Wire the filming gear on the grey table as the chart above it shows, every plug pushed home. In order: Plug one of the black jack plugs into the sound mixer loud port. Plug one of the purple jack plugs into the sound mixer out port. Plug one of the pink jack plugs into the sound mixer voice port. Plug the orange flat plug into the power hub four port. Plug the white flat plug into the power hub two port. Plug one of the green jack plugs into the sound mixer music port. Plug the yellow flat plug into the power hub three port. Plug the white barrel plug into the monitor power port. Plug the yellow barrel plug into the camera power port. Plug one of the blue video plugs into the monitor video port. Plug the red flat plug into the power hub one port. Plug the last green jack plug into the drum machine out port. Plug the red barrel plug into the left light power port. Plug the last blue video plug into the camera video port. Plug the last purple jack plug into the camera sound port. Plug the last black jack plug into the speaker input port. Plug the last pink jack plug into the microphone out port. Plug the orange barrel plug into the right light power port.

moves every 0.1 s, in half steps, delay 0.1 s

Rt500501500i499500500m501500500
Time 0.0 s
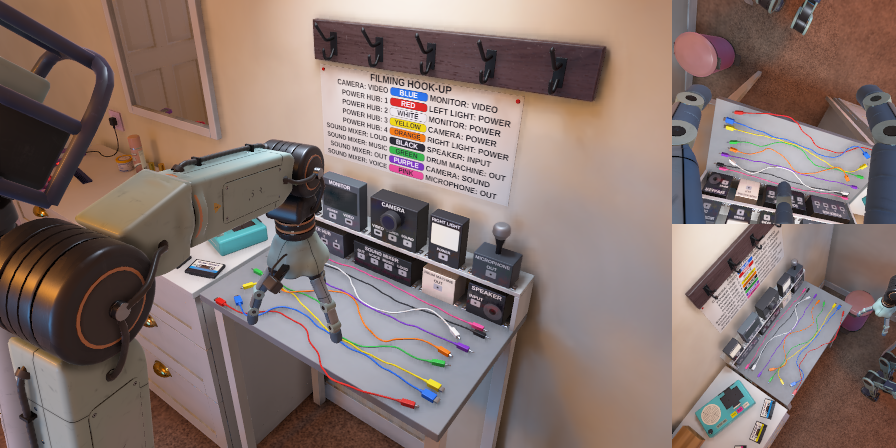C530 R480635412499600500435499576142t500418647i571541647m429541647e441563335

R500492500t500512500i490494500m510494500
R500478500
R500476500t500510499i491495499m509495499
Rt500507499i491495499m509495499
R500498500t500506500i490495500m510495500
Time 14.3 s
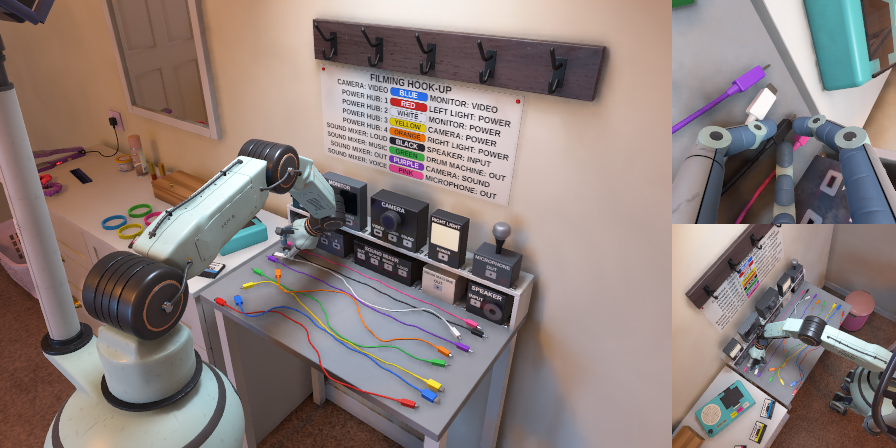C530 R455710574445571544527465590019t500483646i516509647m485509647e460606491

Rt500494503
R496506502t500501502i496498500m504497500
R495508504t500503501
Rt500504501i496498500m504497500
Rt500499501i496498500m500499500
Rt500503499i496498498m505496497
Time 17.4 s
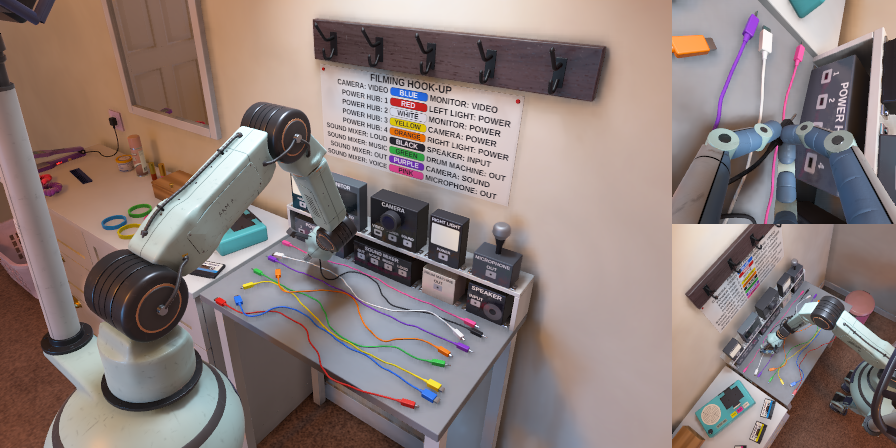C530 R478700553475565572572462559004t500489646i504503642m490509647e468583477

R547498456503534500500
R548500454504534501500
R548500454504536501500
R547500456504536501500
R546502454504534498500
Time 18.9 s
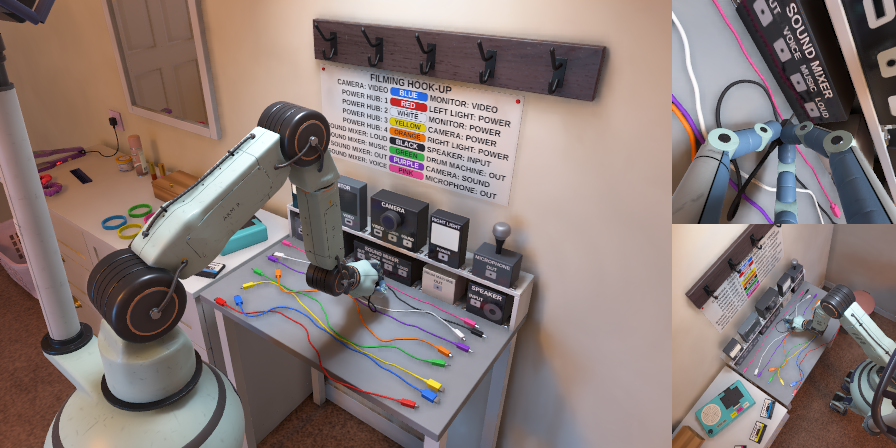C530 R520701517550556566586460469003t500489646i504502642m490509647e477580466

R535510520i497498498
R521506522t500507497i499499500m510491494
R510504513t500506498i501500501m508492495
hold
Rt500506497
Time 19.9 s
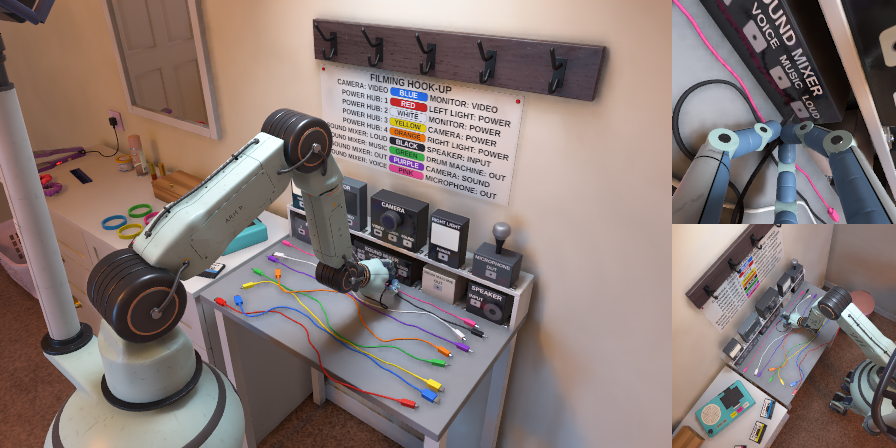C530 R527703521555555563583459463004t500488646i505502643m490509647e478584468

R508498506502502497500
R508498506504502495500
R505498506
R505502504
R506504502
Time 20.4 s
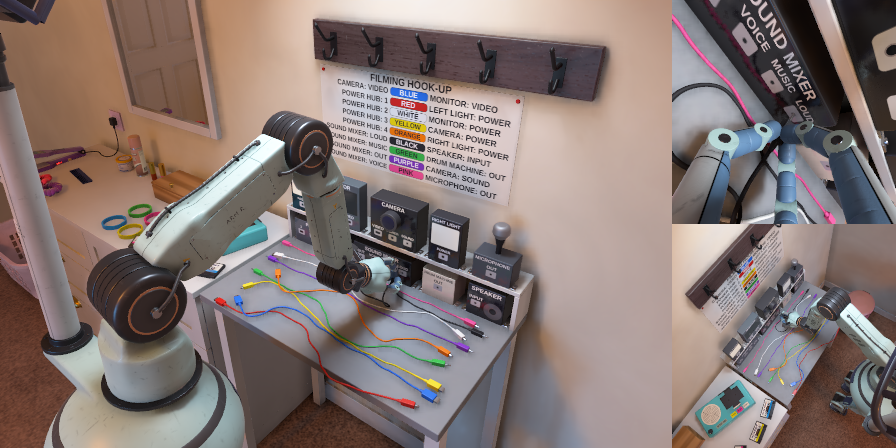C530 R529703523557552564582458461004t500488646i505502643m490509647e478586469

R506504502
R505504504
Ri499500500m507491495
R504498505t501507496i497499498m509491494
R505498509t501509496i496498498m510490494
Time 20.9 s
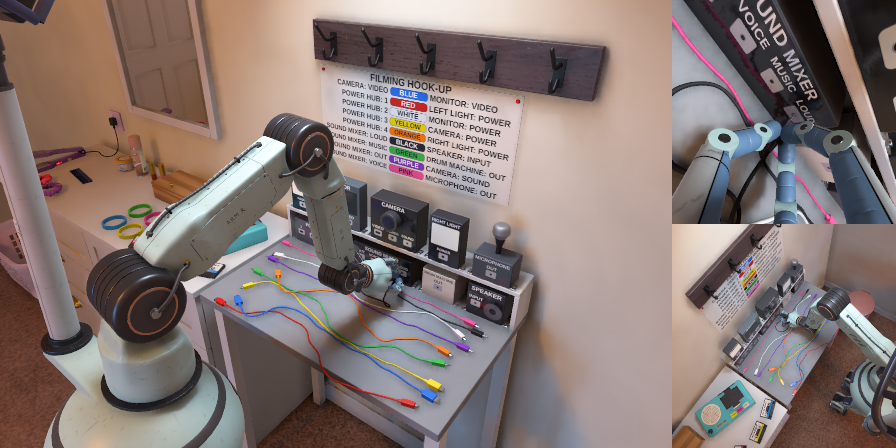C530 R530704523557552564582458461004t500488646i505502643m490509647e478587469

R505498509t501510495i496498497m512490492
R500500500i497498498
Rm512491492
hold
hold
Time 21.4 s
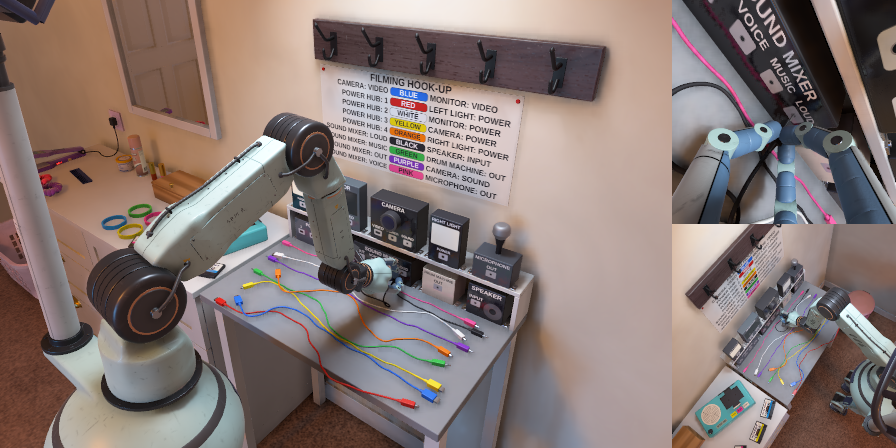C530 R530703523557552564582458461003t500489646i504502642m490509647e478586469

hold
R502500501
R498500499
R496498495
R495500494t501506497i501500501m508492495
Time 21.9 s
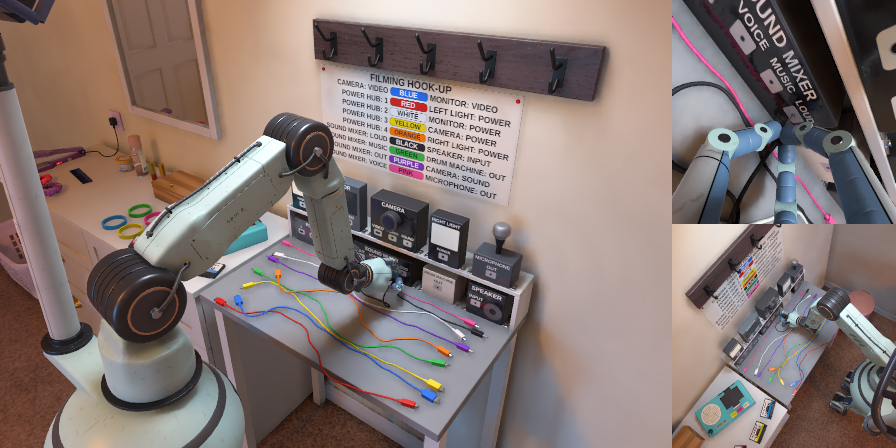C530 R530703523557552564582458461003t500489646i504502642m490509647e478586469

Rt501506497
R497500498t501506497
Rt501506497
R500500500
R499500502501500498500
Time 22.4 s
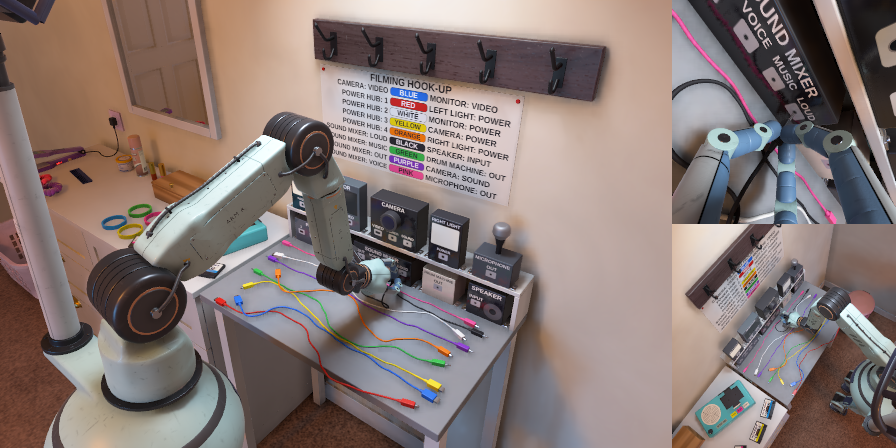C530 R529703522557552564582458461004t500488646i505502643m490509647e478586469

R498496503
R499496504501498498500
R505500504
R506504502
R506504502t501507497i499500499m507492495
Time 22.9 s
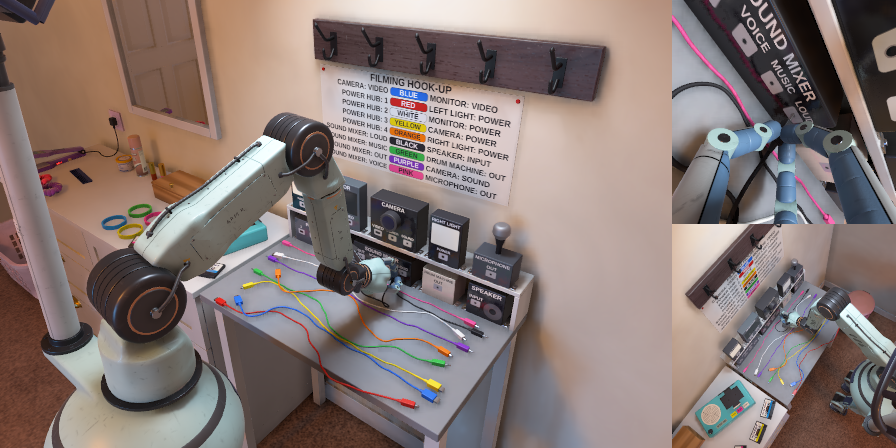C530 R529703523557551565582457462004t500488646i505502643m490509647e478586469

hold
R502498504
R504496505
R507498508
R507498508t501508496i498498499m509491494
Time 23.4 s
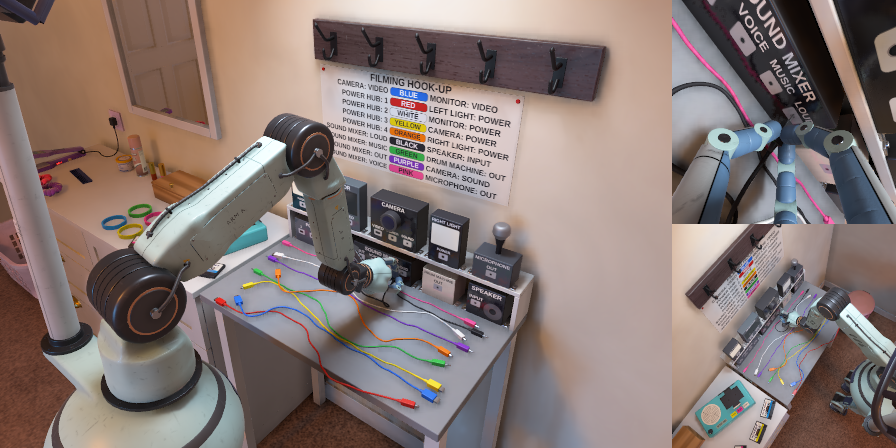C530 R530703524557551564582457462004t500488646i504502642m490509647e479587469

R498500499t501509496i496498498m512490493
Rt501509495m511489493
Rt501509495m510489493
Rt501510495
hold
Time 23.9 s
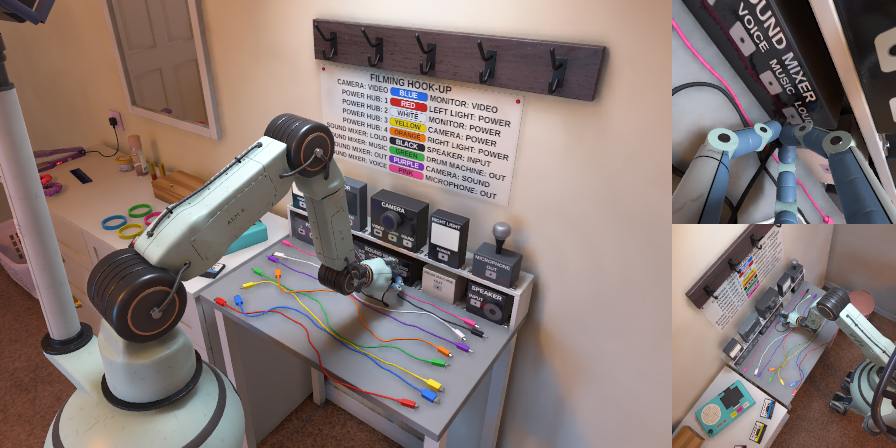C530 R530703524557551565582457462002t500488646i503502642m491509646e479587469

hold
Rt501508496i499499499m508490494
Rt501507497i501500501m505491496
Rt501507497
R497498498t501507497
R493498492t501507497
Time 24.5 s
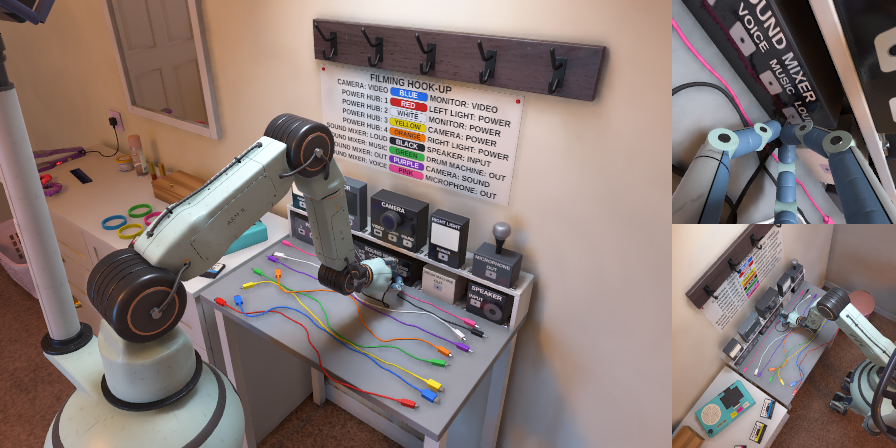C530 R530703523557551565582457462003t500488646i504502642m491509646e479587469

R493500492t501505498i503502502m502492498
R496502495t501505498
Ri502501501
R500500500t501505497m504493497
hold
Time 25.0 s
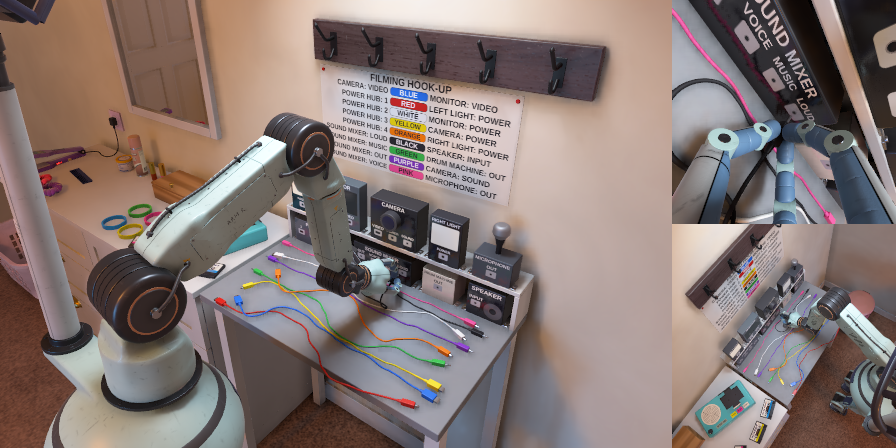C530 R529703522557551565582457462006t500487647i506503644m489508647e479586469

R502500501501500498500
R502498504504500495500
R502498504503500492500
R502498504503498492500
R504500505
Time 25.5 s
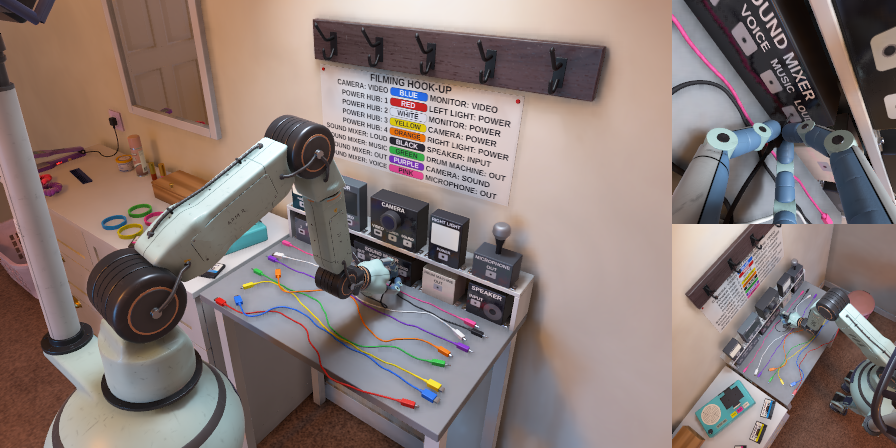C530 R529703523559547566580455461006t500487646i506503644m489508647e479588469

R506502502
R506504502
R506504502m505494497
R505502504
R504498505
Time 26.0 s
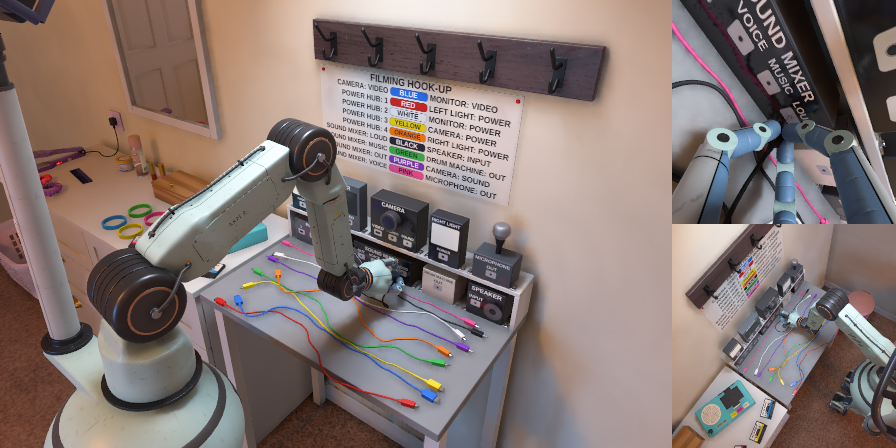C530 R531703524559546566580454461006t500488646i506503644m489508647e480589470

R504498508t501506498i499500499m507494496
R505498509i498499499m508493495
R500500500t501508497i496498498m510492494
Rt501508496
Rt501508496
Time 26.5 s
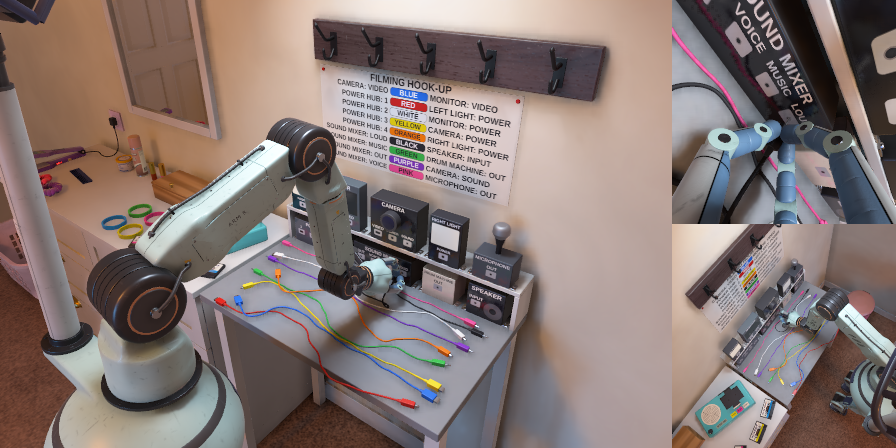C530 R531703524559546566580454461003t500488646i504502643m491509647e479589470

Rt501508496m508490494
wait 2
Rt501507497i501500500m506491495
R499500502t501507497
R498500503t501505497i502501500m504491496
Rt501505498i503502502m502492498
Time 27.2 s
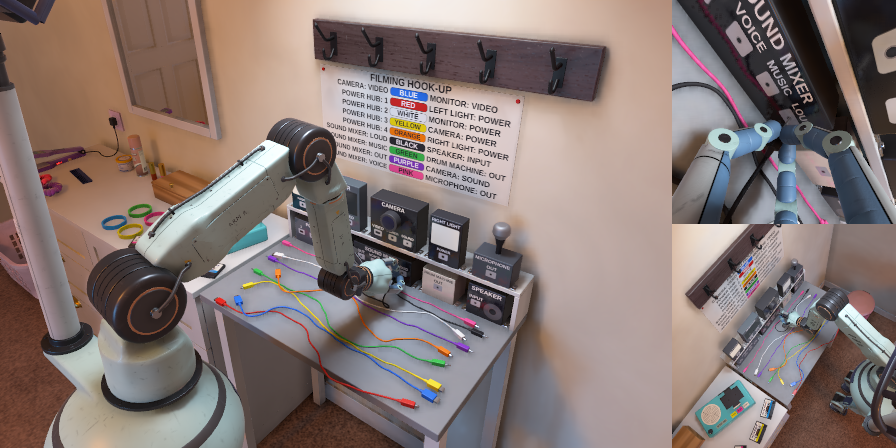C530 R531703524559546566580454461003t500488646i504502643m491509646e479589470

R502500501t501505498
R504500498t501505498i501501501
R505500496t501505497
hold
R500498500
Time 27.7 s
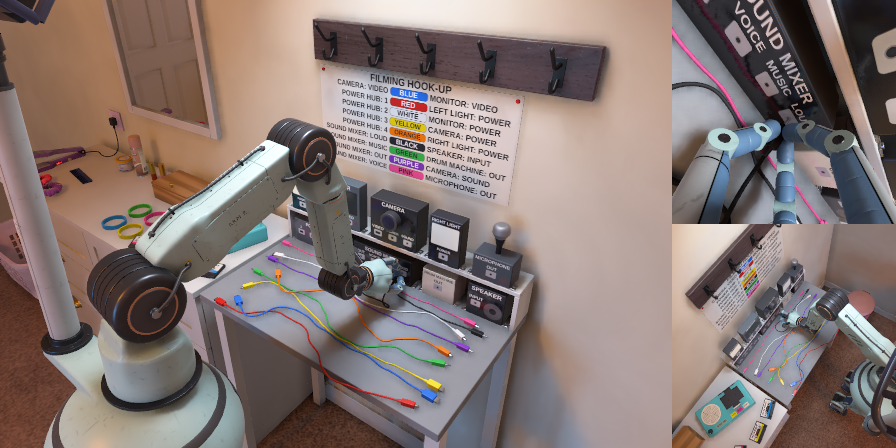C530 R531703524559546566580454461006t500487647i506504644m489508647e480589469

R499498502
R498498503t501505498m505494497
R500502503
R500504503
R502502501
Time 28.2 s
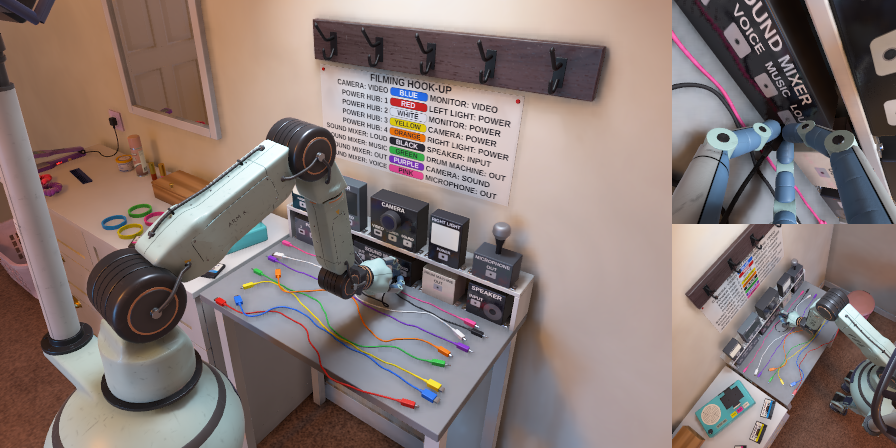C530 R531703524559546566580454461006t500487646i506504644m489508647e479589470

R503498502
R504498505
R504500505
R504500505
R504500505t501506497i499499499m507494496
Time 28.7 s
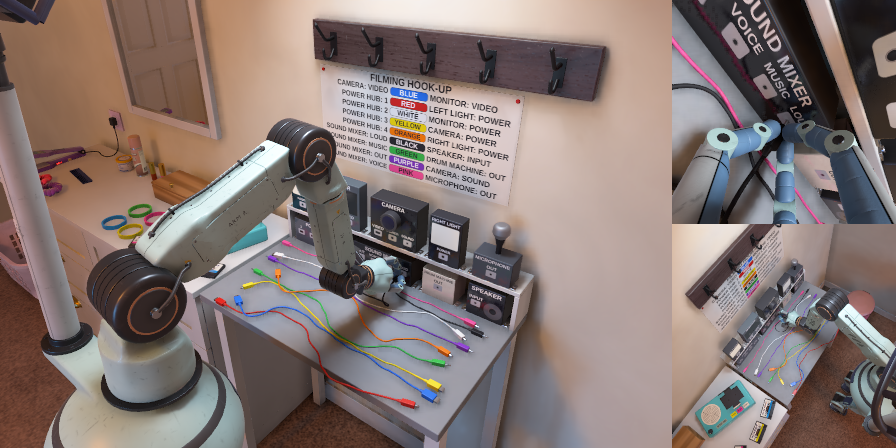C530 R532703525559546566580454461006t500487646i506504644m489508647e479590470

Rt501507497i498499499m508493495
Rt501508496i497498498m509493494
Rt501509496i496498498m510492494
Rt501510495i496498497m510491493
Rt501510495m510490493
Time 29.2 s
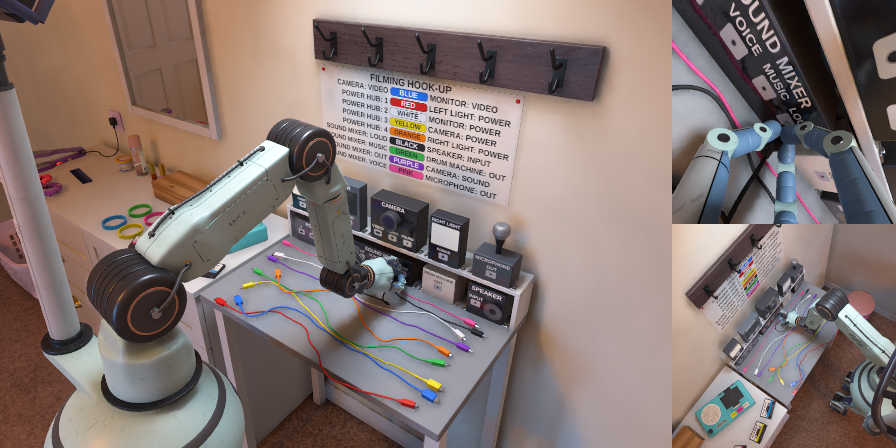C530 R532703526559546566580454461004t500488646i504502643m490508646e479590470

Rt501513493i493496495m514487490
R503498502t501516491i490494493m518484487
R505498504t501516491m518484486
R506500505t501516491
R507500508t501516491
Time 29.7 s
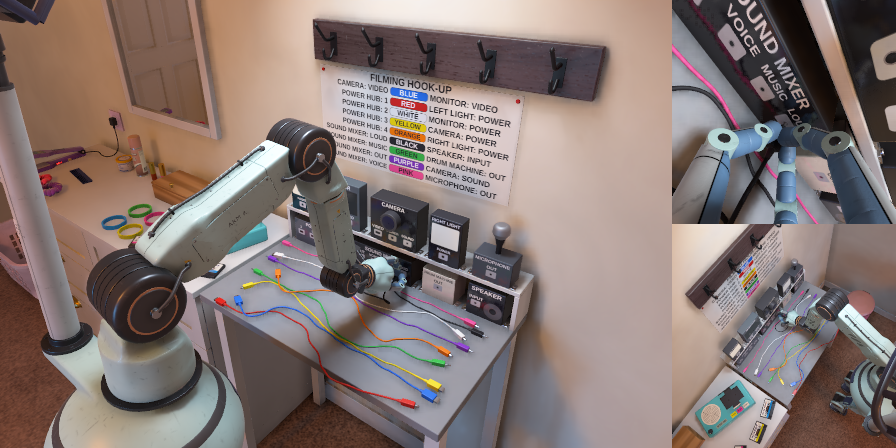C530 R532703526559546566580454461001t500489646i502501641m491509646e479589470

R508500509
R510500510
R510502510
R510502513
R510502513
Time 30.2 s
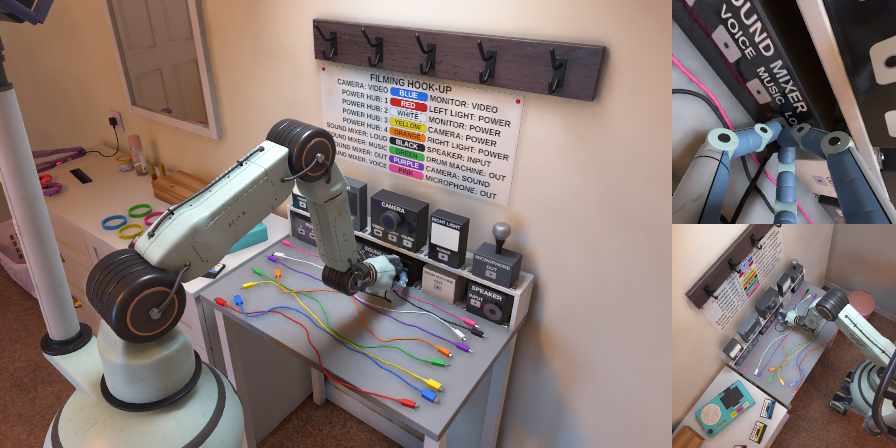C530 R533703527559547566580454461001t500489646i501501641m491508646e479590470

R511500511
Rt501516491i493495495m519484486
R511502511
R502502501
Ri491495494m520486486
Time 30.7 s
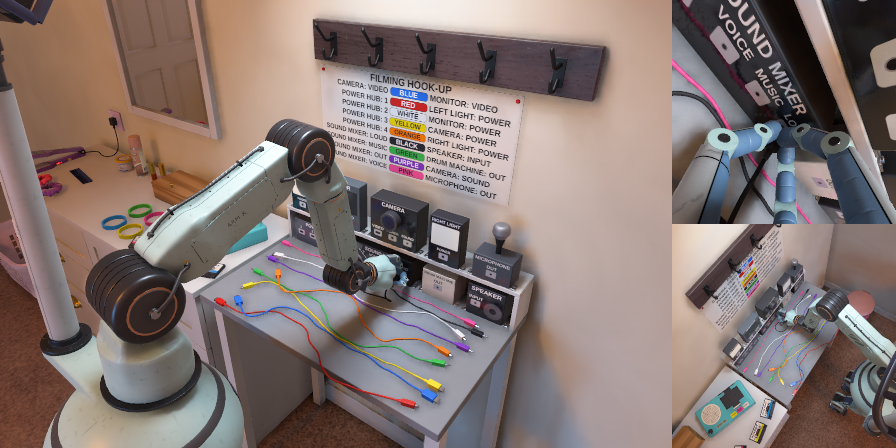C530 R533703527559547566580454461000t500489646i501500640m491508646e479590470

hold
hold
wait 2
R504500501t500509495i495497496m511491493
R503500500t500501500i499500500m501499500
Rt500498500i502501500m498501500
